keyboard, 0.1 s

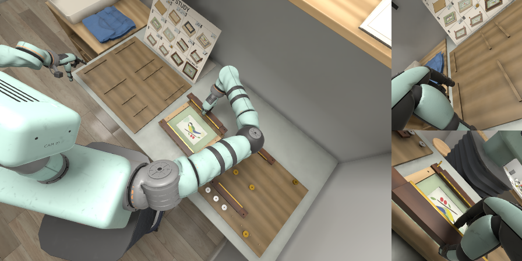R 119 780 388, 0 100 1, -74 1 -67, 17, tips 13 18 104, 12 57 105, 6 37 53. L -461 711 533, 0 100 0, -41 0 -91, 60, tips 13 10 103, 13 -89 104, 5 -36 62. Base. Camera 871, 8 93 35, 100 -8 0

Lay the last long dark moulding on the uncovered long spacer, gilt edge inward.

R> x15
